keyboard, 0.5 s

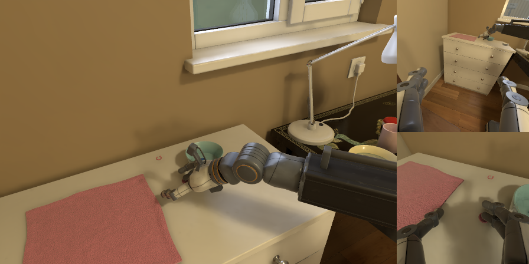R -80 489 548, -71 57 42, 51 0 86, 69, tips 0 -44 145, 12 43 146, -12 43 146. L 284 433 -269, -60 27 75, 76 -9 64, 126, tips 0 75 145, 12 -74 147, -12 -74 147. Camera 515, -2 52 85, 100 4 0

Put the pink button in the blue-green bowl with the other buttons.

R> d38 f3 s16 k6 e2 l3 x45 thumb 0 22 -6 index 0 -18 -4 middle 0 -17 -4
